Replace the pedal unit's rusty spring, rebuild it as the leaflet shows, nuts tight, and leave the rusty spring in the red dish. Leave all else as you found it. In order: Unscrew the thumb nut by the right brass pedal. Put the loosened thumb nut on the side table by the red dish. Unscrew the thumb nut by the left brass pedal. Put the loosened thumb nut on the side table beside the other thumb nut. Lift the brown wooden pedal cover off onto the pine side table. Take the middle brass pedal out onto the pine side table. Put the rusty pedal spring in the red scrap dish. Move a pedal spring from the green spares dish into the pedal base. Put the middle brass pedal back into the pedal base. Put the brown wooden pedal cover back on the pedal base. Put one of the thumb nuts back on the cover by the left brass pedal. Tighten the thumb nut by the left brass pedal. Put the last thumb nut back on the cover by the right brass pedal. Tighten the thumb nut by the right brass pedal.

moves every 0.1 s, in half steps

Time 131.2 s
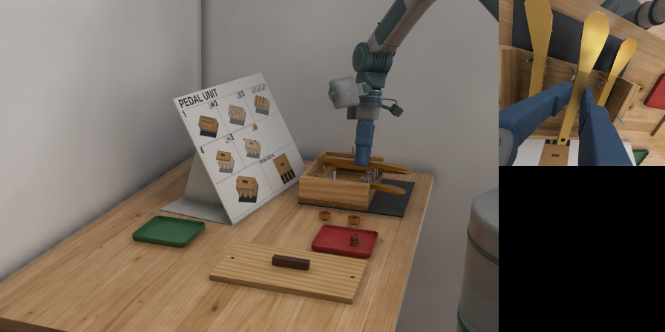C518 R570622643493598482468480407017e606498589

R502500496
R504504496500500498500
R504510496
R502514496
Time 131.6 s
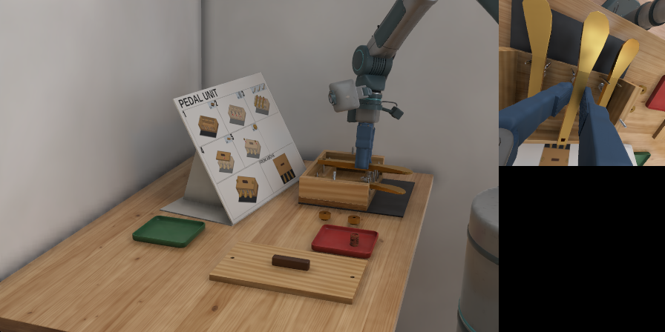C518 R571624643494598481468480407017e606499590

R500518496
R500518496
R500516498
R502514498
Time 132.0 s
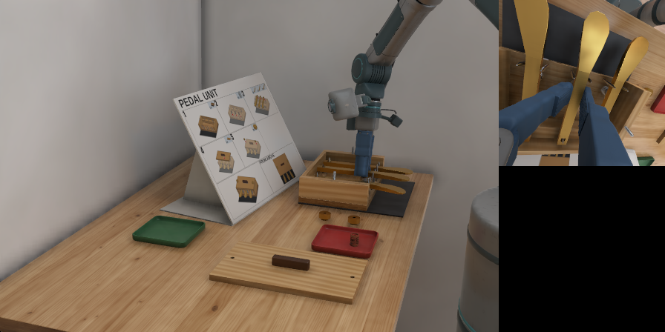C518 R571629643494598481468480407017e605502591

R502506498
hold
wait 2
R500498496500500500510
R500498496500500500508
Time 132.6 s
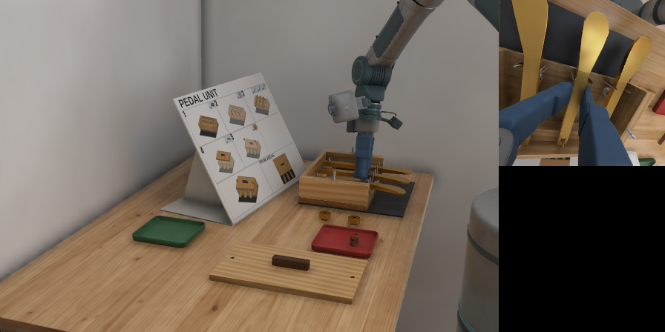C518 R571630643494598482468480407017e605502592

hold
hold
R500490496
R501478494
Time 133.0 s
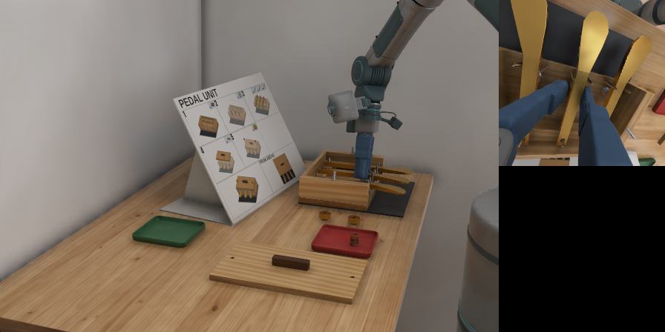C518 R571630643494598481468480407025e604502592

R501460494
R500446496
R495442488502500500504
R487448467
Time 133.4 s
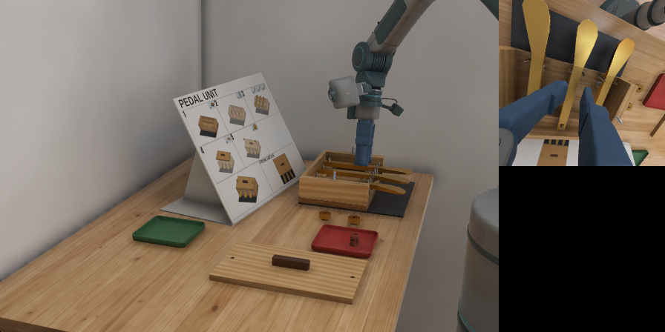C518 R570620642494598482468481407025e606496587

R475458440502500498500
R465470417504500498500
R458480404504500498500
R458484400504500498500
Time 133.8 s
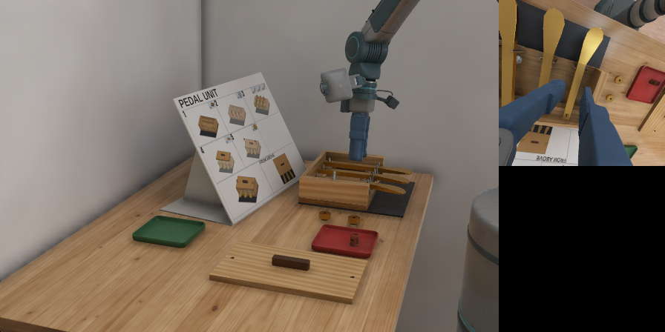C518 R563614626495599485468484407029e603486576

R458488400504500498500
R457492398504500498500
R457498398
R456502400504500500500
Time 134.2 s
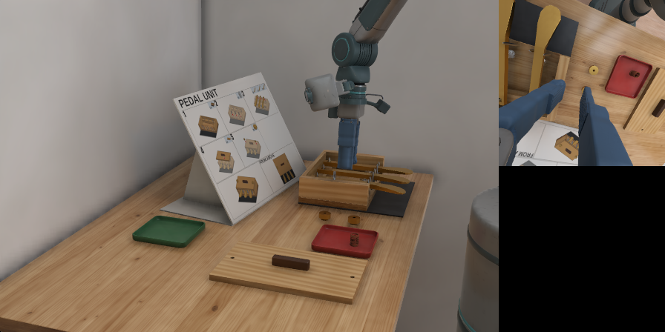C518 R554613605496599488467488406029e598479564

R456506400504500500500
R456510400504500500500
R456514400502500498500
R458516400502500498500
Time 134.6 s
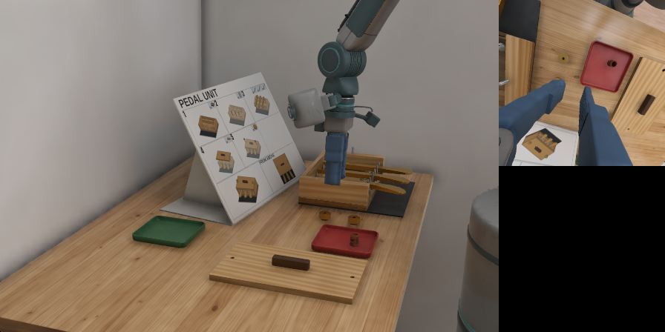C518 R545616585497600492467492406029e592477553

R458518400504500500500
R458518402504500500500
R456518402504498500500
R456520402504498500500
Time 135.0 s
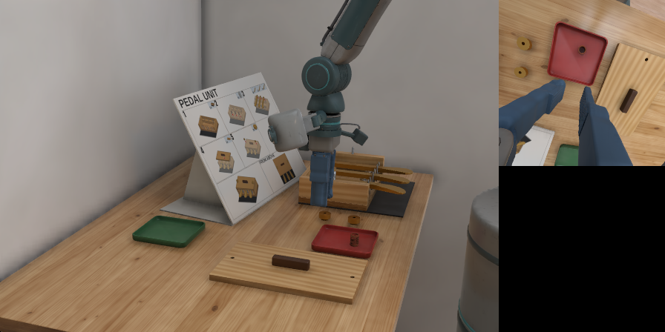C518 R536620564499600496467495406029e584477543

R458520400502500500500
R458520400502500500500
R460518404504500500500
R462516410504500500500
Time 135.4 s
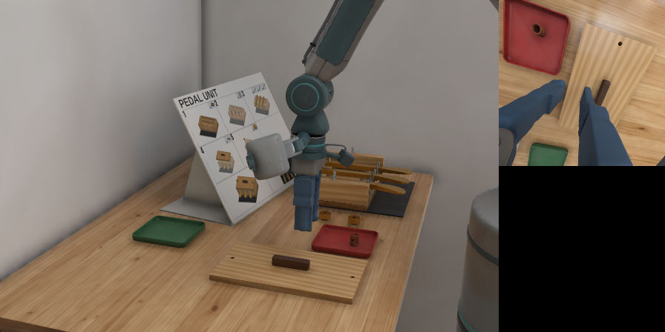C518 R528624546499600498467498405029e576480531

R468514425502500500500
R476510448
R488504471500500500500
hold
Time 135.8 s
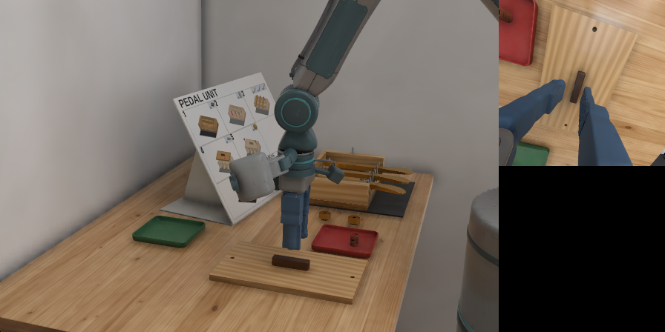C518 R522627532500600501467501406029e572483524

hold
hold
hold
hold
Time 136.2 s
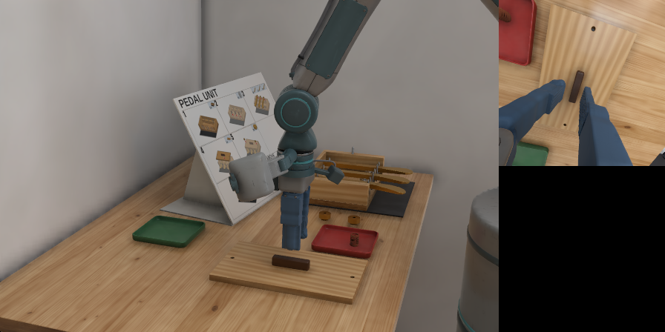C518 R522627531500600501467501406029e572483524

R502498502
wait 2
R502498500
hold
R502502500
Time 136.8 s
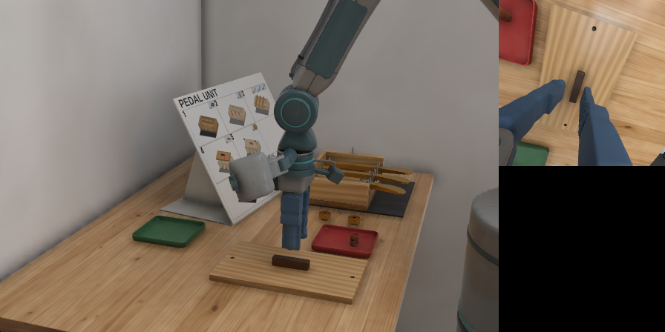C518 R522627532500600501467501405029e572483524

R500520500500498500500
R498538502
R498546502
R500542500500500502500
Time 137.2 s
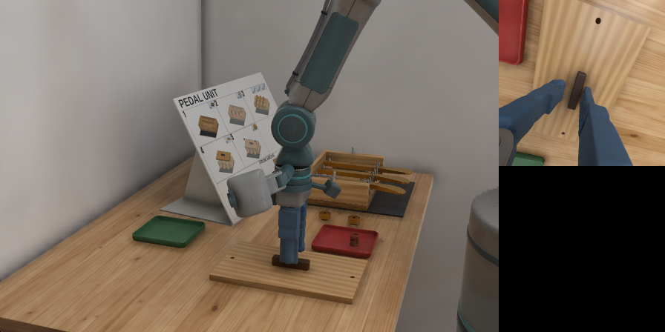C518 R521635532500600501468501405029e567487525

R504526500
R506508505
R504498504
hold
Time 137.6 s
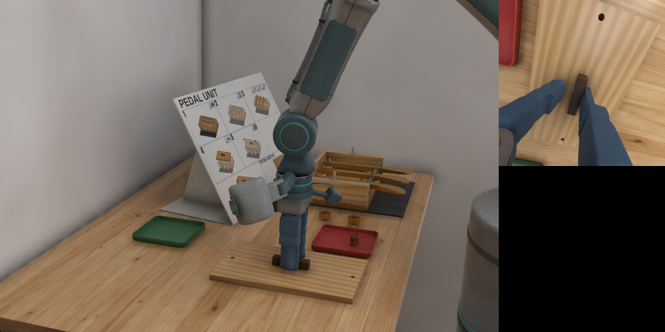C518 R521638533499600500468500405029e565489526

hold
R502498500500500500479
hold
hold
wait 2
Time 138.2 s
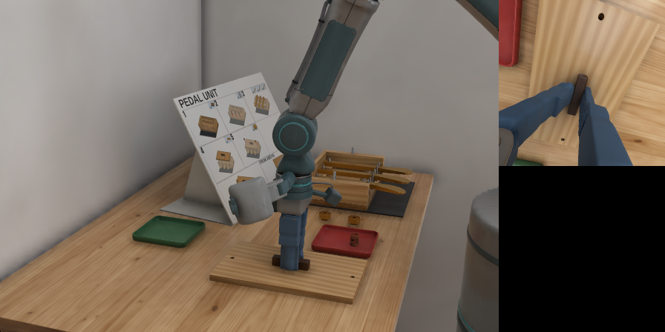C518 R521638533499600500468500405015e565490526

hold
hold
hold
R502480500
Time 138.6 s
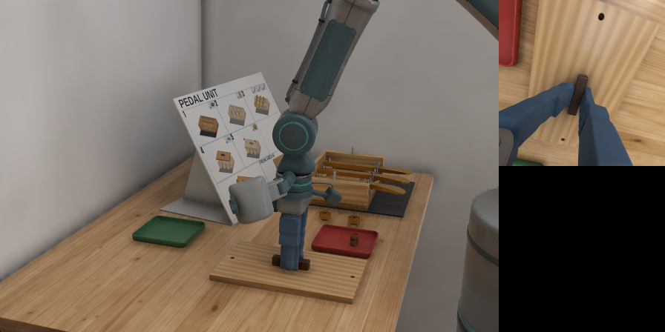C518 R521638533499600500468500405015e565490526

R502460502502498500500
R507442511500488500500
R512434527500478500500
R521440556500470500500
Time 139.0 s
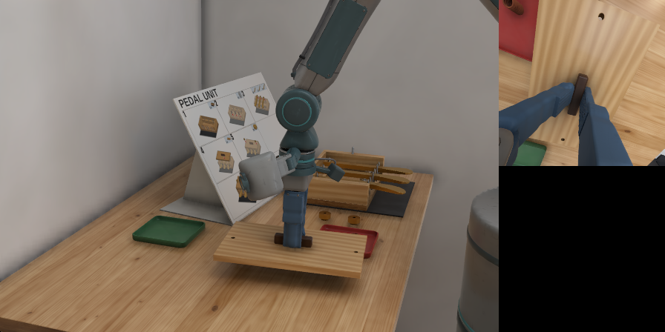C518 R522628535499600500476500403015e572483526

R531452581500466500500
R536462597500464498500
R537464602500464498500
R537462604500462498500
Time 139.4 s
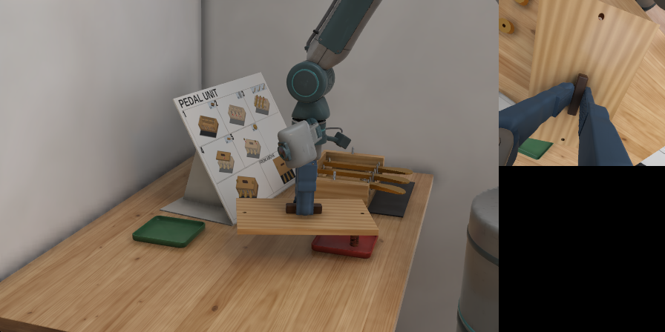C518 R530618557499600499506499400015e581478536

R539464602502462500500
R539466604502462500500
R539472604502462498500
R539476606502462498500
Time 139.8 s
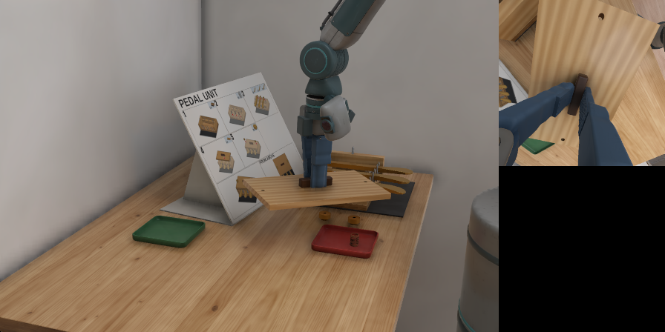C518 R537613576499600499531499405015e589475546

R537480606502462498500
R539486606502462500500
R539490606502462500500
R539494606502462498500
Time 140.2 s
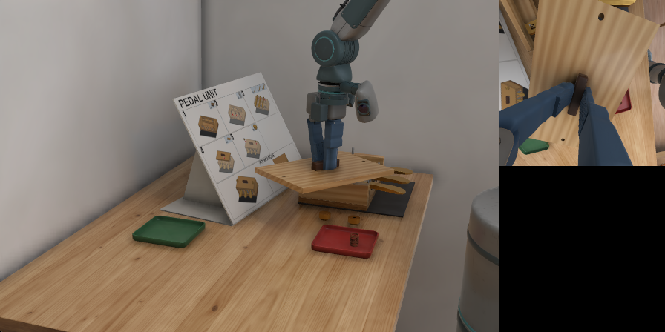C518 R546610602499600498560499420015e594477556

R539496606504462498500
R539498606504462500500
R539498606502462500500
R539502606502462498500
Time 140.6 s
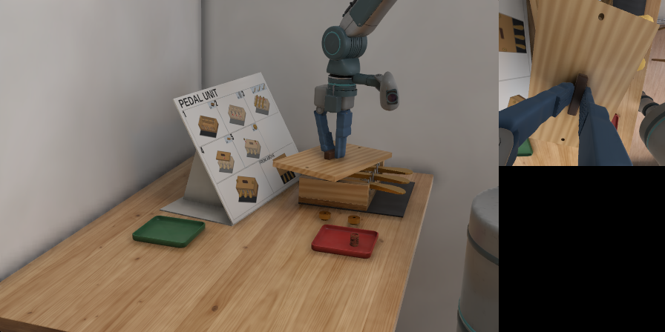C518 R553610621499600498578499438015e597482568

R539504606504462500500
R538506600504464500500
R534508591502468500500
R524508568502476500500
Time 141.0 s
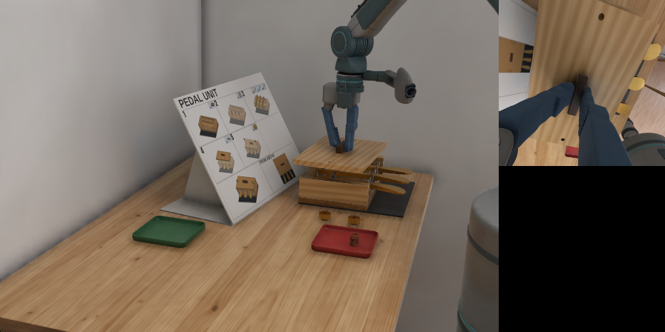C518 R561612645500600498593500463015e600490579

R516506544504484500500
R508502519504492498500
hold
hold
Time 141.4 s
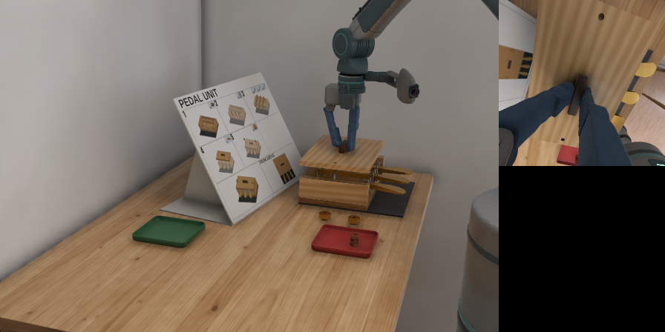C518 R562614649501600500595499468015e601493583

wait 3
R500494496
R501494494
hold
R500496496
hold
hold
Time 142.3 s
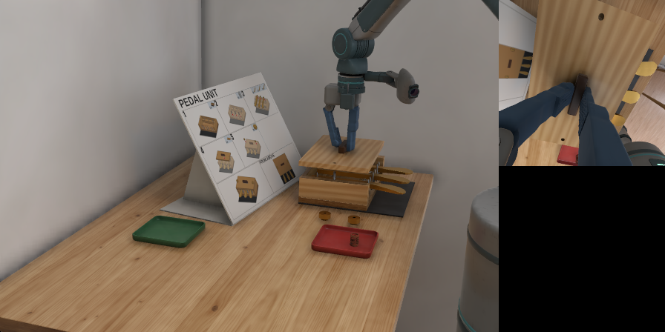C518 R562613649501600500595499468015e601493582

R502498496
R504502496
R506504497
R504506496
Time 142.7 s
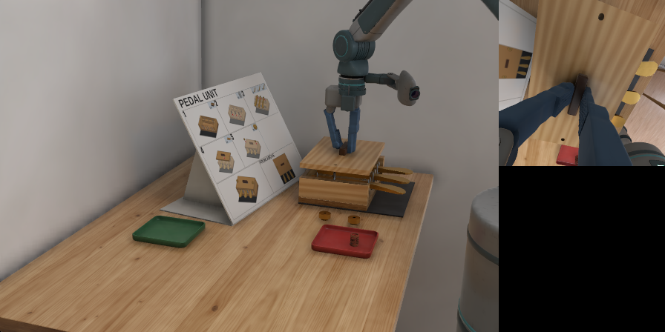C518 R563615649501600500595499468015e601494583

R502508498
R500508498
R500506498
R500506496
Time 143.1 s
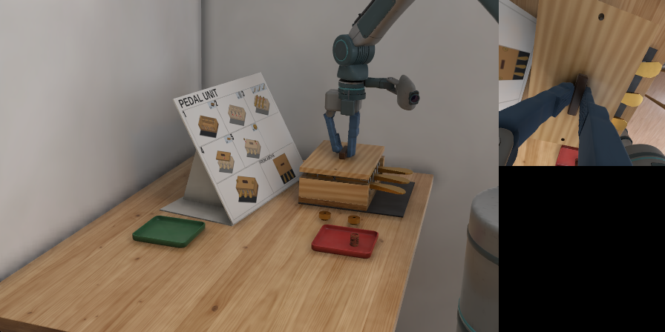C518 R563617649501600500595499468015e600495584

R500506496
R502508496
R502508498
R502508498
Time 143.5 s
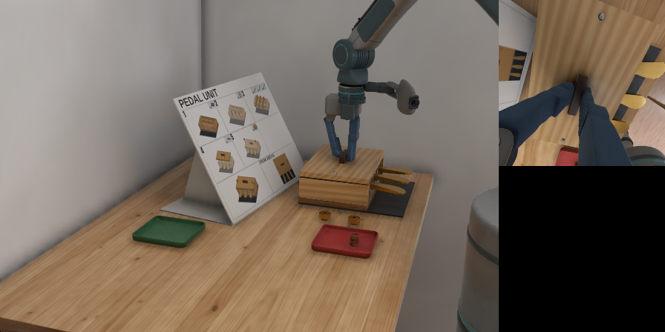C518 R563620649501600500595499468015e600496584

R500504498
hold
hold
R500498498500500500514
hold
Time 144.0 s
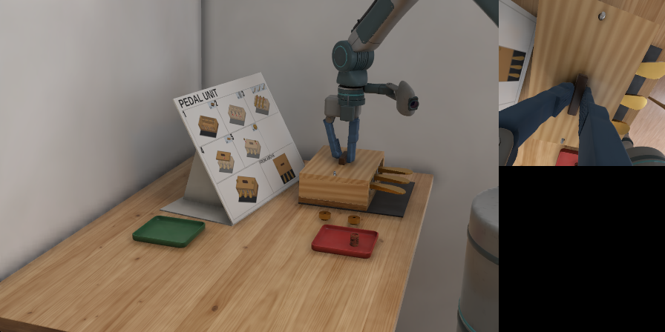C518 R563621649501600499595499468015e599497585

hold
hold
R502496496
R502478496
